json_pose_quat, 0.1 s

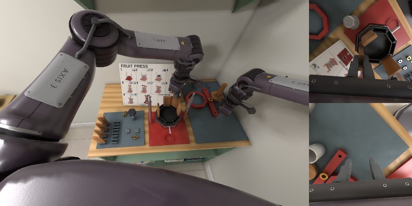R 538 -300 129, 0 0 -100, -87 49 0, 40. L 543 -28 234, 0 0 -100, -87 50 0, 9. Base. Head 11 54. Camera 129 12 729, 57 11 -82, 19 -98 0
{"right": {"position": [0.538, -0.300, 0.129], "rotation": [0.002, -0.504, 0.864, 0.001], "gripper": 0.040}, "left": {"position": [0.543, -0.028, 0.234], "rotation": [0.000, 0.500, -0.866, 0.003], "gripper": 0.009}, "base": [0.000, 0.000, 0.000], "head": [0.196, 0.950]}

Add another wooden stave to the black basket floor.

{"right": {"rotation": [0.002, -0.504, 0.864, 0.000]}, "left": {"position": [0.543, -0.026, 0.227], "gripper": 0.000}}
